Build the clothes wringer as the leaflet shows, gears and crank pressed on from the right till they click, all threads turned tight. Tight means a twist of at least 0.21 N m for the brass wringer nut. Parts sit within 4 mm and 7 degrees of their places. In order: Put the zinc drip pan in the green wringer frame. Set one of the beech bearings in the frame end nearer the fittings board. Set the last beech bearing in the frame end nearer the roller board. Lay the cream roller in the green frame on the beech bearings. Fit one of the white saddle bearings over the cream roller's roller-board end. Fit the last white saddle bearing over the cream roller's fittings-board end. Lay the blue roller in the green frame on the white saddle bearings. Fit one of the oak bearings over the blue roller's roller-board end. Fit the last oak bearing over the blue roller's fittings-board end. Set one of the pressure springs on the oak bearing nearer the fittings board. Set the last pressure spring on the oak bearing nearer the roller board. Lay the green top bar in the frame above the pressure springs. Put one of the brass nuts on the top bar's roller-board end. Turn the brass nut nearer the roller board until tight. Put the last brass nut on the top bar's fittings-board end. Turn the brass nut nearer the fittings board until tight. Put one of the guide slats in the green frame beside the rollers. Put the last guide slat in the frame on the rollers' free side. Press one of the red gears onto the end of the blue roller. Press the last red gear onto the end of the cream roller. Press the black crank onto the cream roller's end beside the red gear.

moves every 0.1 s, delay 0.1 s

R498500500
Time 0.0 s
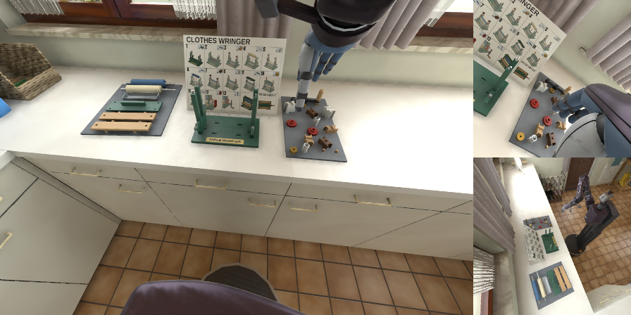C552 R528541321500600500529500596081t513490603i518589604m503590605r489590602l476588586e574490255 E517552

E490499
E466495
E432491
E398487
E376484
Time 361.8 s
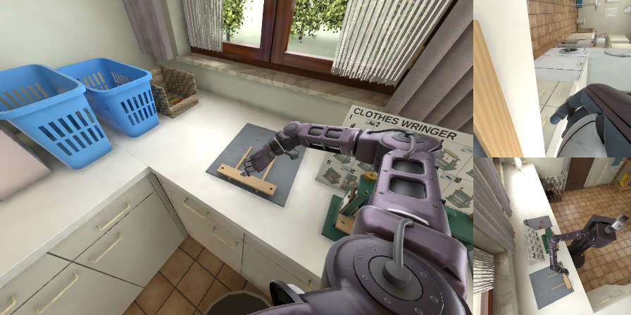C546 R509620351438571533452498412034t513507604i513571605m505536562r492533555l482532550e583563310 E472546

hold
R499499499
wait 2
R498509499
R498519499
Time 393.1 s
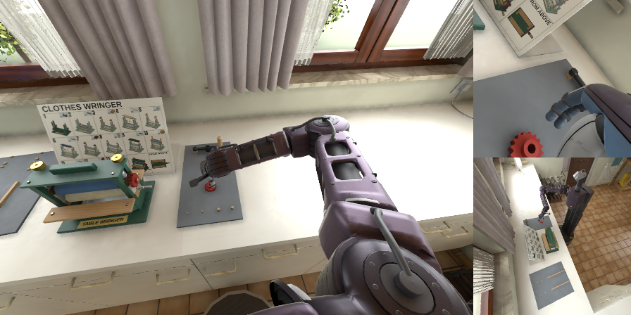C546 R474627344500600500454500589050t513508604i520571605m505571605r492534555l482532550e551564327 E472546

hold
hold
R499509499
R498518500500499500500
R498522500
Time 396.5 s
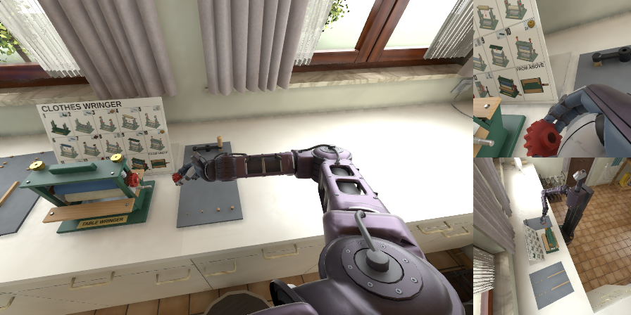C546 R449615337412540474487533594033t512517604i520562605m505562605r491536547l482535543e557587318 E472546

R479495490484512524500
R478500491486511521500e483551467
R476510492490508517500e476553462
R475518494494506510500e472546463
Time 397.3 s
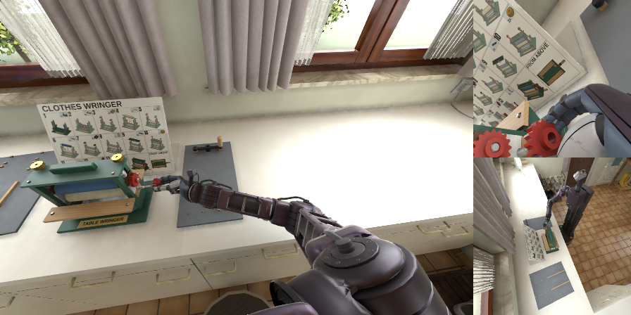C546 R433620333401500487488550586033t512517604i520562605m505562605r491536547l482535543e543614300 E472546

hold
hold
R499499498
R497499498500499500500
R495498498500499501500
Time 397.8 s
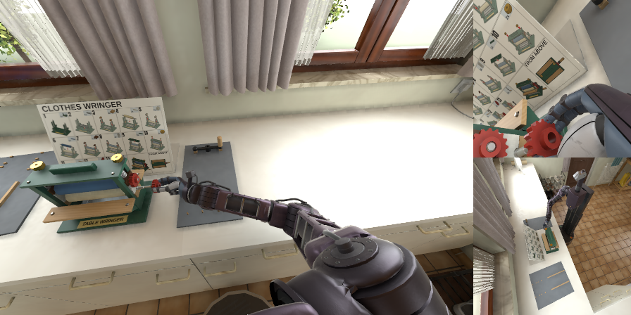C546 R433620333401500487488550586033t512517604i520562605m505562605r491536547l482535543e543614300 E472546

R494498498500499501500
R493499498
R493500498
R493500498
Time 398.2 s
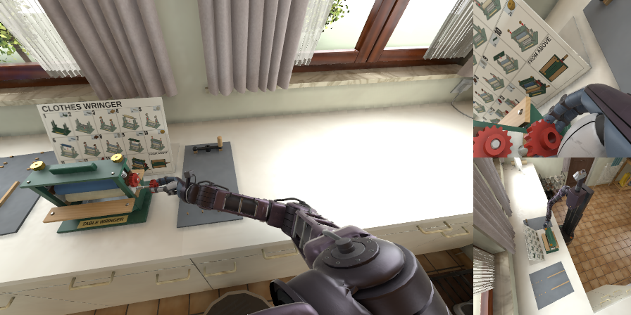C546 R431620332401499486487550585033t512517604i520562605m505562605r491536547l482535543e541615300 E472546

R494499498
R493499498
R493499498
R493500498
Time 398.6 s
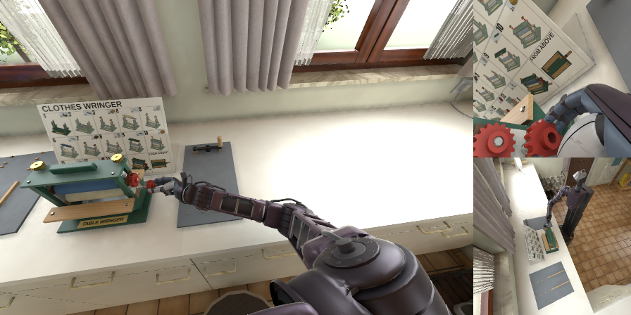C546 R428620332401499486487550585033t512517604i520562605m505562605r491536547l482535543e538615300 E472546

R494500498
R494500498
R493499498t503517496
R493499498
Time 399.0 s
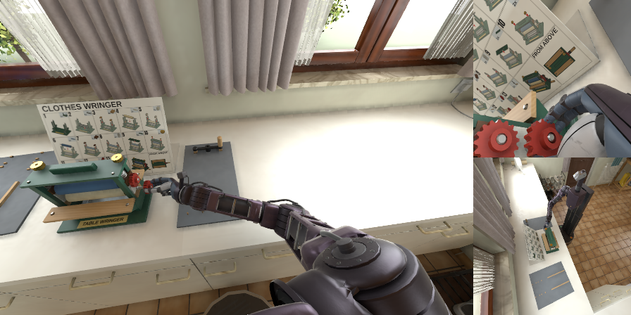C546 R426620332401499486487550585033t512517604i520562605m505562605r491536547l482535543e536616299 E472546

R493500498
R494500498
R493499498
R493499498
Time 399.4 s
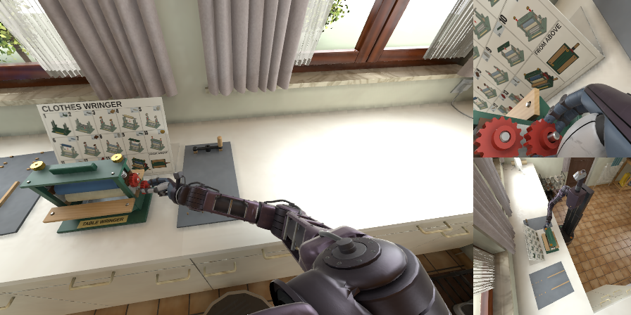C546 R424620331401499486487550585033t514517604i520562605m505562605r491536547l482535543e534616299 E472546

R493499498
R493499498
R493499498
R493499498
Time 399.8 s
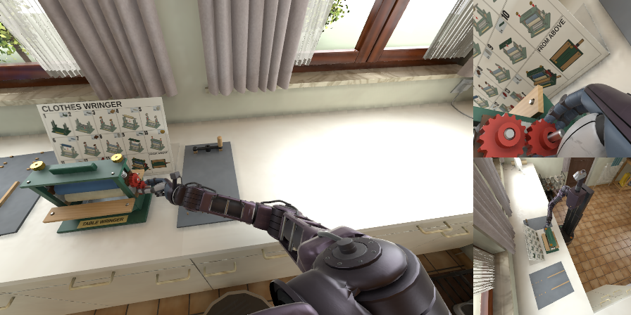C546 R421620331401499486487550585033t513517604i520562605m505562605r491536547l482535543e531616299 E472546

R495499498
hold
Rt500517496
hold
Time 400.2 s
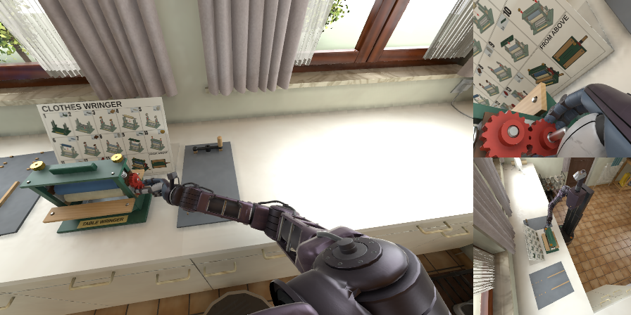C546 R420620331401499486487550585033t513517604i520562605m505562605r491536547l482535543e530616299 E472546

hold
hold
R499500498
hold
hold
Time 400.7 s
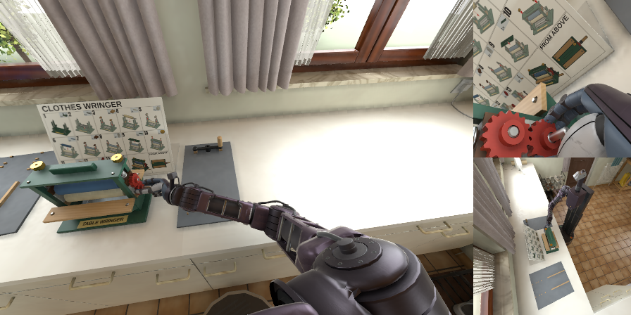C546 R420620331401499486487550585033t512517604i520562605m505562605r491536547l482535543e530616298 E472546

R498500498
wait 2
R498500498
R496500498
R495500497
R494500497
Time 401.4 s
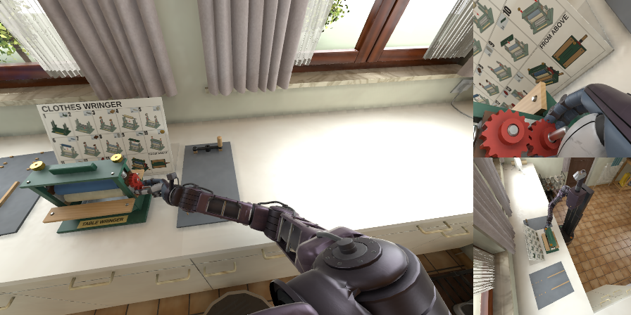C546 R419620331401499486487550585033t512517604i520562605m505562605r491536547l482535543e529616298 E472546

Rt503517496i498491498
hold
R497500497
R500500498
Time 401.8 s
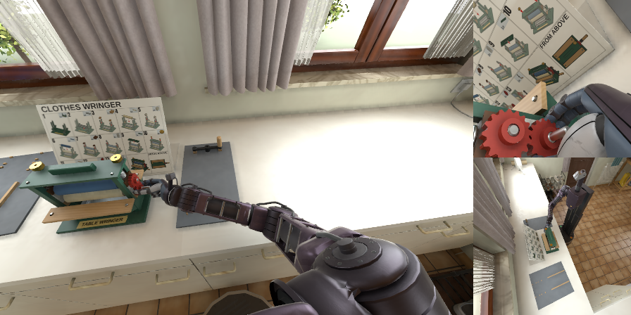C546 R419620331401499486487550586033t513517604i520562605m505562605r491536547l482535543e528617298 E472546

R502500498
R503499498
R503499498
hold
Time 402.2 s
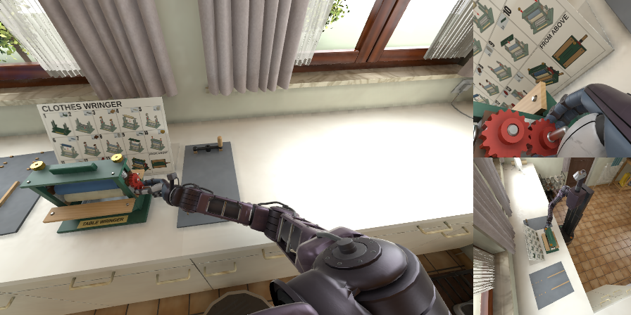C546 R420620331401499486487550586033t513517604i520563605m505562605r491536547l482535543e531616298 E472546

hold
R500499498t500516496
hold
hold
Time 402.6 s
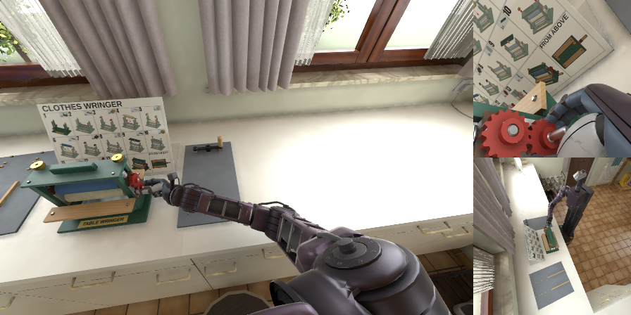C546 R420620331401499486487550585033t513517604i519563605m505562605r491536547l482535543e530617298 E472546

hold
Rt500510498i500494499m501495499
Rt500502500i500499500m500499500
Rt500498500i500502500m500502500
Rt500496500i499504500m500503500
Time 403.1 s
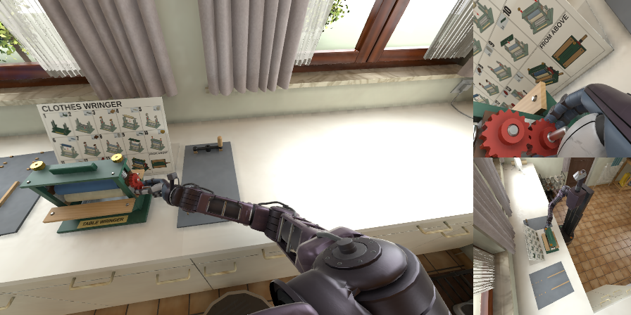C546 R420620331401499486487550585035t513516604i520564605m505564605r491536547l482535543e530616298 E472546

Rt500492500i500507500m500507500r500499501l500499501
Ri500507500m500507500
Ri500503500m500504500r500499505l500498504
Rr500499504l500499503
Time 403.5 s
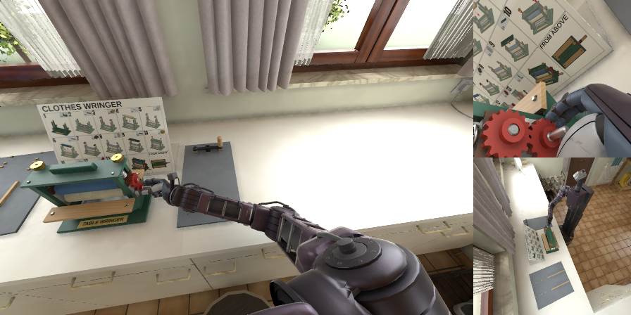C546 R420620331401499486487550585049t513509604i520572605m505571605r491535548l481534544e530617298 E472546

R505500500i500499500l501499505
R519500502r501498503
R531499504l501500503
R534495504r500500502
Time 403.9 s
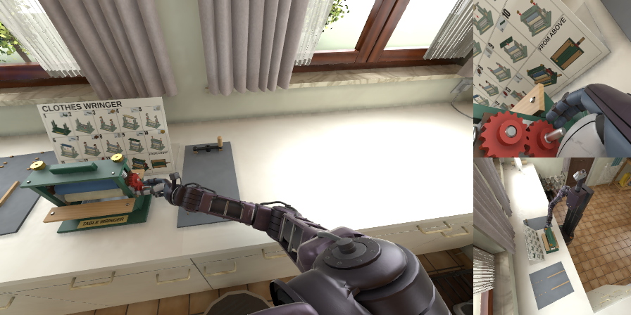C546 R425620331401499486487550585050t513508604i520571605m505571605r492533553l482533549e537616299 E472546

R530488504501500499500t500505500i500495500m501495500r500501502l500500501
R524479505501499497500
R520476510503498494500t500505500i500495500m500495500e523474525
R517481519505496488500t500504500i500495500m500495500
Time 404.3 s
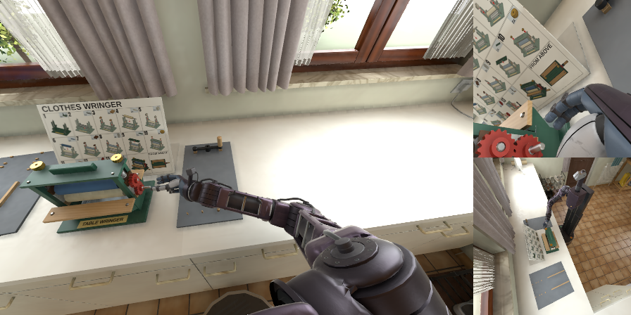C546 R435616333401501486488550586043t513511604i520567605m506568606r492534555l482533550e545613301 E472546

R516489529508495481500i500499500m500498499
R516494538511493475500t500501500i500498500m500498500
R517495542513492472500t500504499i500498500m500497499
R518495544513492470500t500501500i500498500m500499500
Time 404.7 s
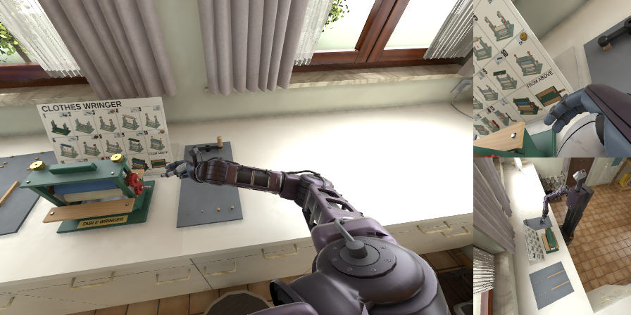C546 R443611345406529480493542590036t513515604i520564605m505563605r492534555l482533550e550591318 E472546

R519495544513492470500t500506500i500498500m500497500
R518496543513492470500t500499500i501500500m500501500
R517496542513492470500i500501500m500501500
R515496541513492470500i500501500
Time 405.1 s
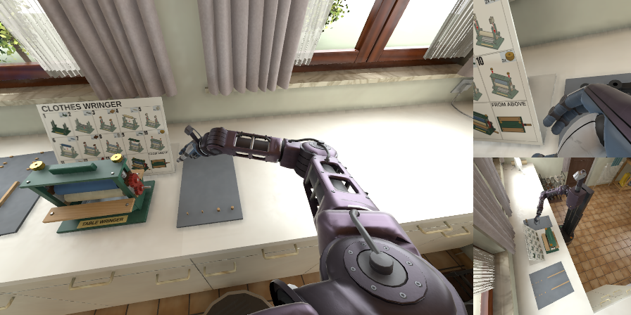C546 R451611363428566479497528596031t513518604i520562605m505562605r492534555l482533550e546576326 E472546

R516496542513492470500
R516497542513492470500e470474509
R516498541513492470500
R515498539513493471500
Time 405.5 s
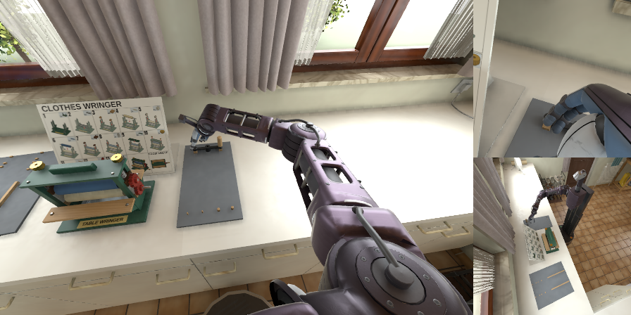C546 R459611380462592486495513599034t513516604i520563605m505563605r492534555l482533550e535566329 E472546

R513499536512493474500
R511501529510494478500
R508506520508496484500
R504514510505498491500
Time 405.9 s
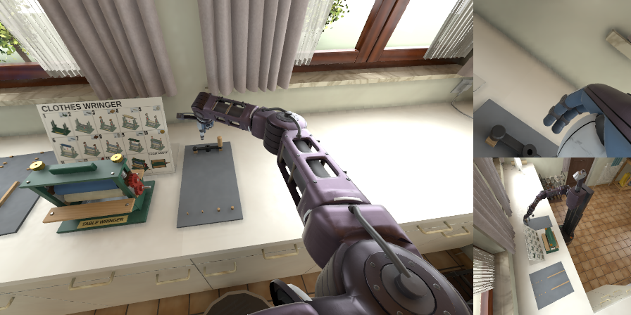C546 R466612393495600497488502599034t513516604i520563605m505563605r492534555l482533550e524562329 E472546

R501517503
R500512500
hold
hold
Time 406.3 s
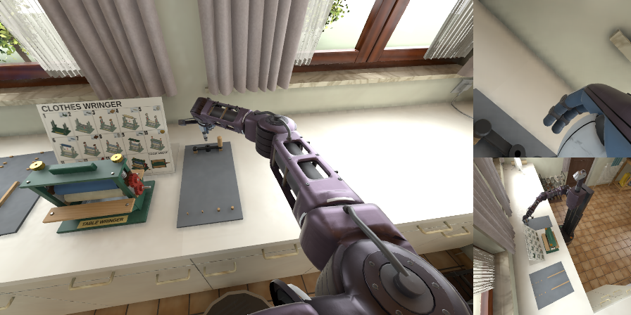C546 R467617396500600500487500599034t513516604i520563605m505563605r492534555l482533550e522565329 E472546

hold
hold
R499511498
R499523498500500499500
R499532498
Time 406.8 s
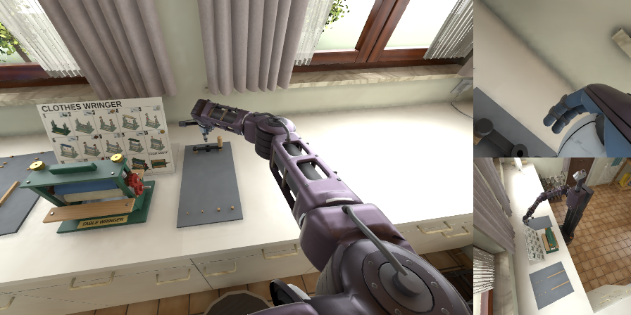C546 R466621396500600500487500599034t513516604i520563605m505563605r492534555l482533550e520567328 E472546

R499531498
R499529498
R500524499t500504500i500496500m500496500
R500515499
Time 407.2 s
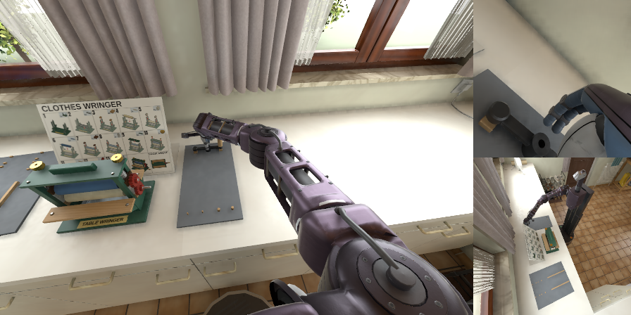C546 R466632395501600500487500599033t513517604i520562605m505562605r492534555l482533550e517573326 E472546

Rt500504500i500496500m500496500
R500500498t500503500i500496500m500496500
Rt500503500i500496500m500496500
Rt500503500i500496500m500496500
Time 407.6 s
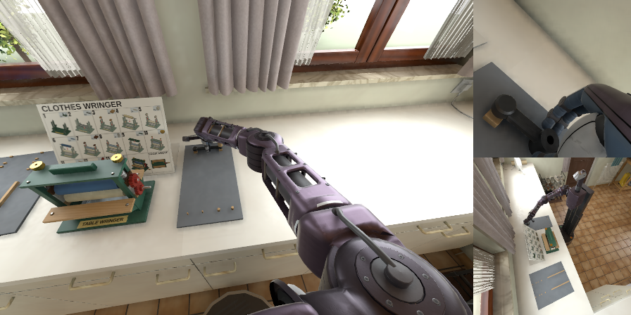C546 R466634396501600500487500599023t513521604i520556605m505556605r492534555l482533550e517574326 E472546

Rt500503500i500496500m500496500
Rt500501500i500495500m500495500
Rt500504499i500498499m500498499
Rt501516496i499494498m499494497r500500498l500500498
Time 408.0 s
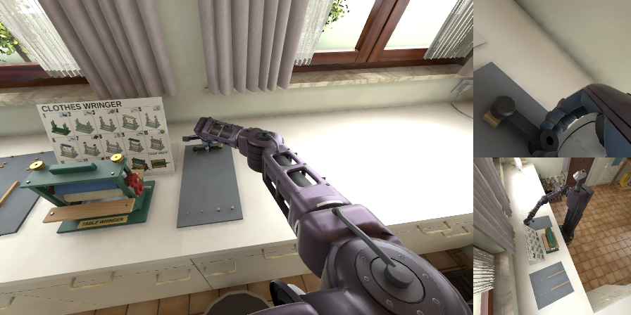C546 R466634396501600500487500599020t513521604i520553605m505553605r492534555l482533550e517574326 E472546

Rt502527490i498490496m499490495
Ri498489496r500500497l501500498
Rt501518494i499491497m500492496l501501498
Rm500491496r500500498
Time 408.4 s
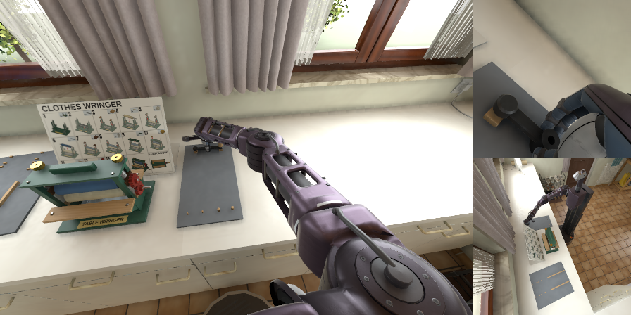C546 R466634396501600500487500599016t513525604i520553605m505554605r492534552l482533548e517574326 E472546

Rr500500498l500500498
Rr500500498l500500498
hold
Rr500500498l500500498
R500492499
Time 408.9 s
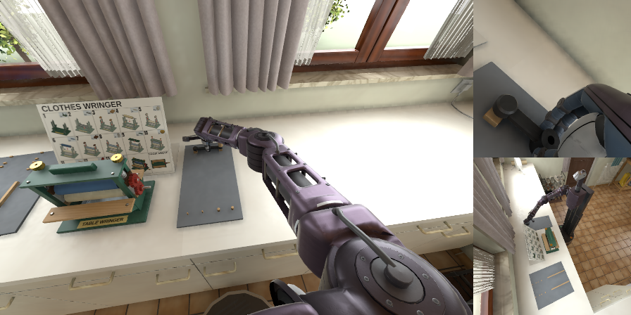C546 R466634396501600500487500599016t513524604i520553605m505554605r492534550l482534545e517574326 E472546

R500478499e507486505
R499465496500500502500r499501499l500501499
R497459492500500504500t501519493m500490496
R495465482499500510500t501522492i498490497m500488495
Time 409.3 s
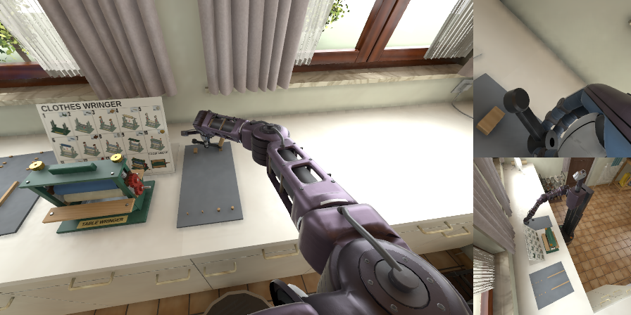C546 R466625395499600500487500599016t513525604i520552605m505554605r492534548l482534544e520570327 E472546

R491476472497499516500t502524490i498490496m500487493r500501499l500501499
R488486461496499523500t502525489i498489496m500485493
R486491453496500528500r500501499
R484492447496500532500r500501499e545517493
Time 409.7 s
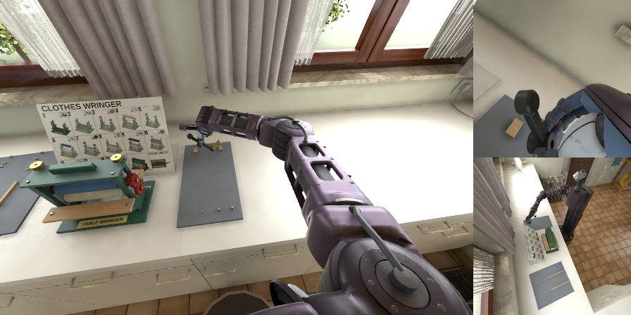C546 R462617384476597497487500599015t513525604i520551604m506555605r492535547l482535543e533568329 E472546

R483492445495499533500e541521489
R482493445495499533500e534526486
R482494444495499534500e528533483
R481494445495499533500t504525490i498490497m498484492
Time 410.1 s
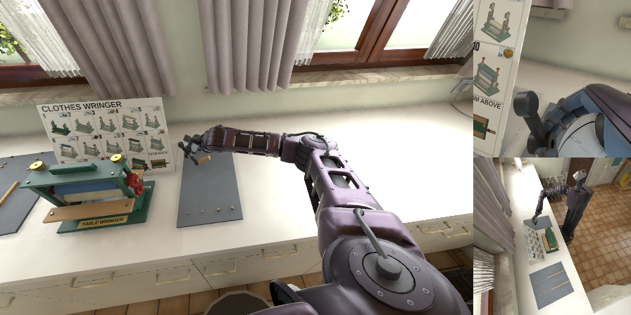C546 R453614361433574492487499599015t512525604i520551604m507555606r492536547l482535542e551579323 E472546

R482494445495499533500
R482495449496499531500
R483497452496499529500
R482503462497500522500
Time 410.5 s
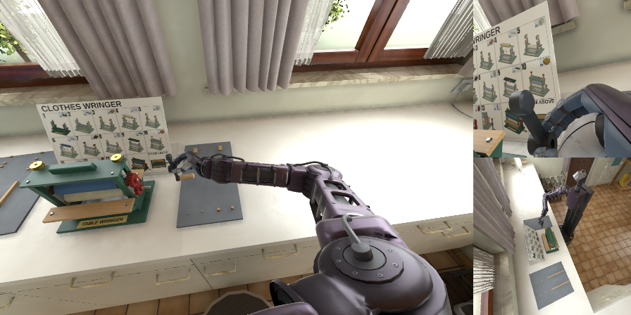C546 R446611343411543488486499599015t512525604i520551605m505555605r492536547l482535542e554593316 E472546

R479514472498500515500
R478522482499500509500
R480524491
R487518496
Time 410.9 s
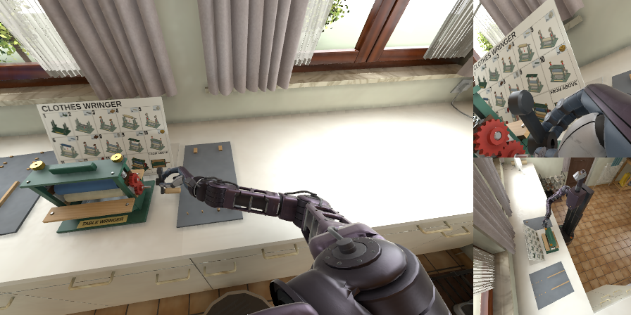C546 R437617334404525487486499599015t513525604i520551605m505554605r492536547l482535542e548612301 E472546

R493510498500500500500
hold
Rt505525489
hold
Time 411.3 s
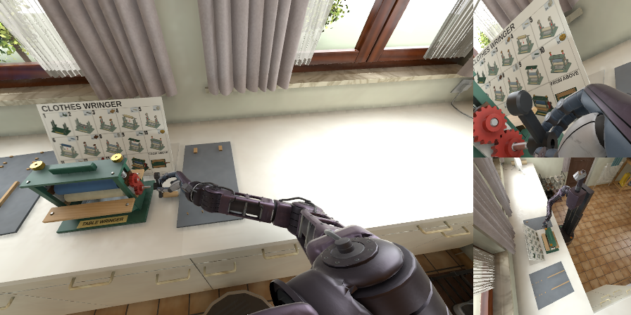C546 R436620333404525487486499599015t513525604i520551605m505554605r492536547l482535542e546614300 E472546

hold
R499499499500500499500
R499498499501501498500
R500498499501501497500e501494506
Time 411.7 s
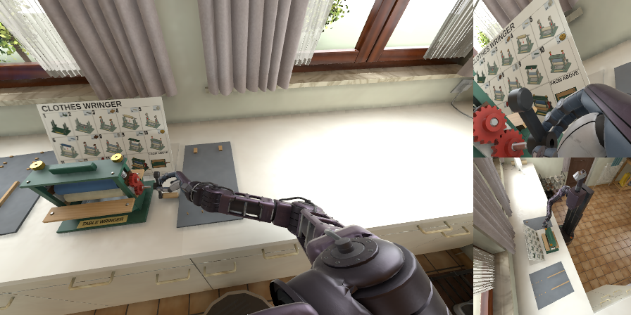C546 R436620333404526487486499599015t515525604i520551605m505554605r492536547l482535542e545613300 E472546

R500498499501501497500
R500498499500501497500t502524490
R499499499500501497500
R499499499501500497500
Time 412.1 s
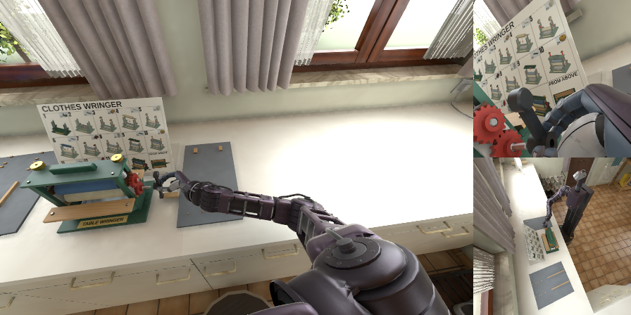C546 R436619333405530488488499599015t515525604i520551605m505554605r492536547l482535542e545612302 E472546

R499499499501500497500
R499498499501501497500
R499498499500501497500
R499498498500501497500
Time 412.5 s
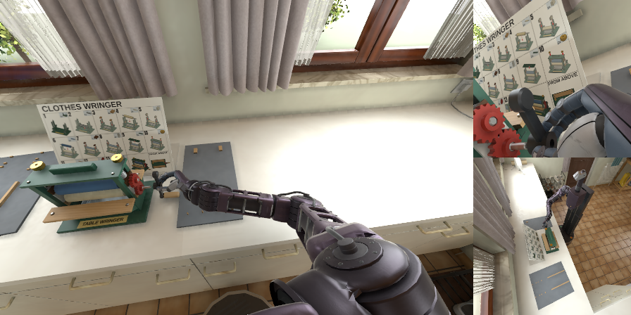C546 R435619334406534489488499599015t514525604i520551605m505554605r492536547l482535542e545611304 E472546

R499498499500501497500
R499498499501501497500
R499498499501500497500
R500499498501500497500t501524490m499485492
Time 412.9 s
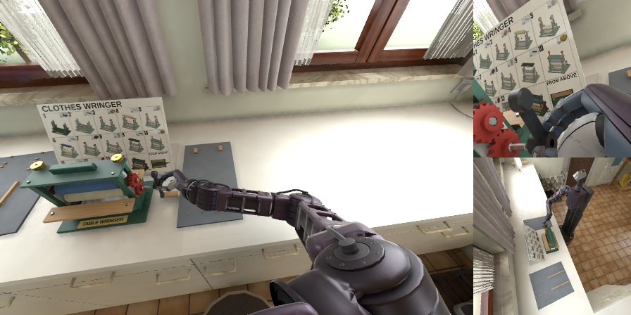C546 R435619334408537491489499599015t514525604i520551605m505554605r492536547l482535542e544610305 E472546

R500499498500501496500
R500499499500501496500
R499498499501501497500
R499498499501501497500
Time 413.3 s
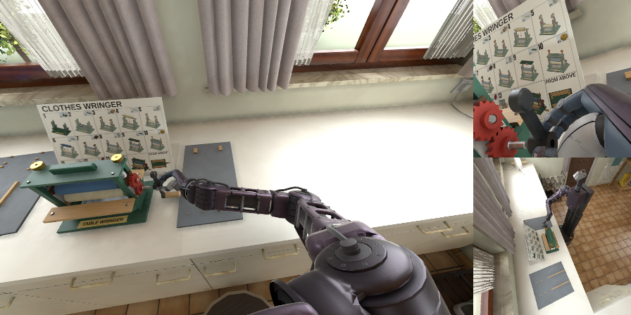C546 R435619334409542492490499600015t514525604i520551605m504554605r492536547l482535542e544609306 E472546

hold
R499499499500500498500
hold
R500499499
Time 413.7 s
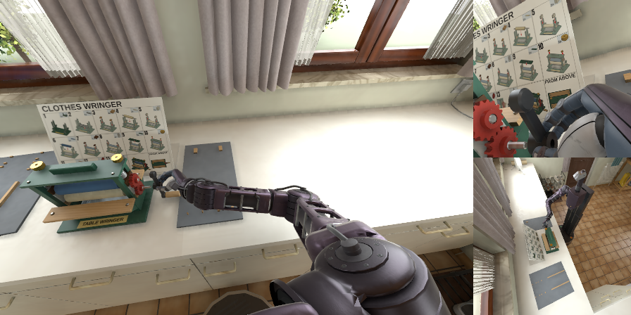C546 R435619334411544492491499600015t514525604i520551605m504554605r492536547l482535542e543608307 E472546

hold
hold
R498499498
R496499497
R494499497
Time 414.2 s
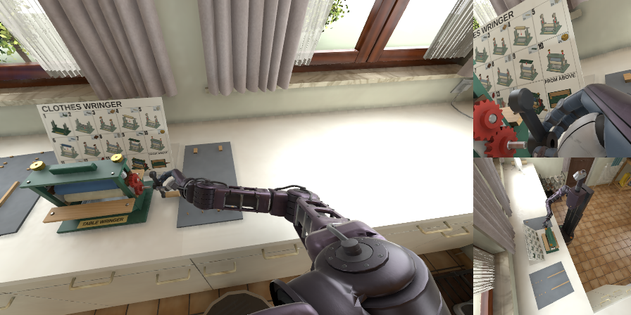C546 R435619333411544492491499600015t514525604i520551605m504554605r492536547l482535542e543608307 E472546

R493499497
R493499498t500524490
R493499498
R494499498
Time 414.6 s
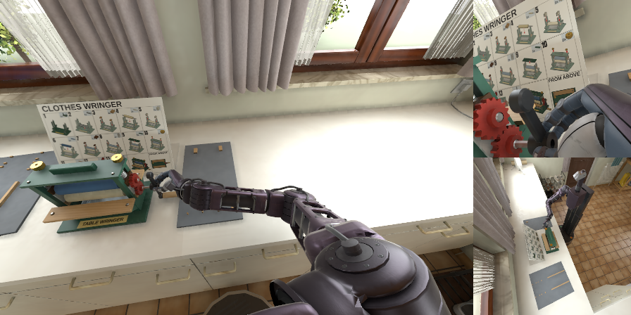C546 R432619333411544492491499600015t512525604i520551605m504554605r492536547l482535542e540609307 E472546

R494499498
R493499498
R493500498
R493500498
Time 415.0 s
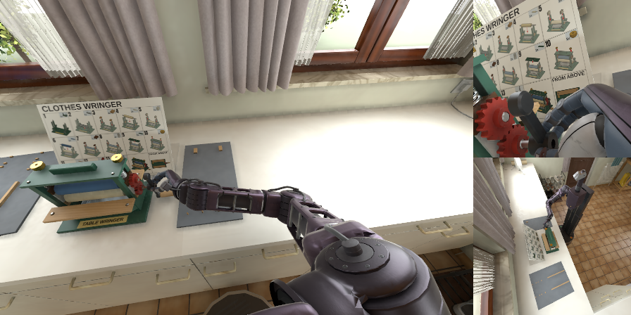C546 R430619333411544492491499600015t512525603i520551605m504555605r492536547l482535542e538609307 E472546

R493499497
R493499497e494499502
R493499498e494499502
R495500499t504524490e496499501
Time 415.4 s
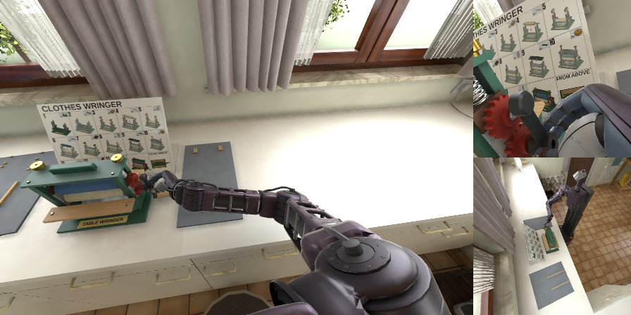C546 R428619332411544492491499600015t511525603i520551605m504555605r492536547l482535542e536609307 E472546

Re497500500
hold
hold
R497499498
R496499498
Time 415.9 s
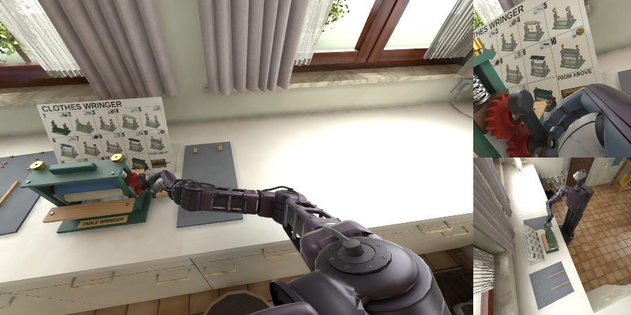C546 R427619332411544492491499600015t512525604i520551605m504554605r492536547l482535542e535609307 E472546

R495499498
R494499498
hold
hold
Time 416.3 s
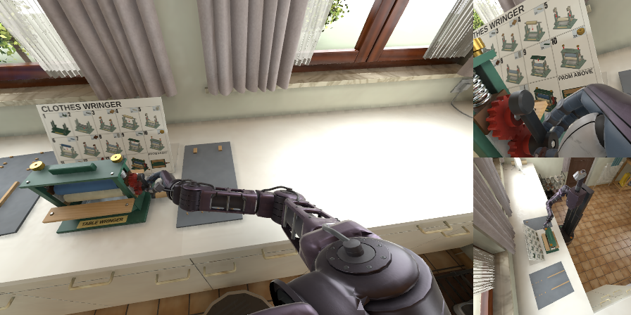C546 R426619332411544492491499600015t512525604i520550604m504554605r492536547l482535542e533609307 E472546

R498499498
R500499499
R502499499
R504499499
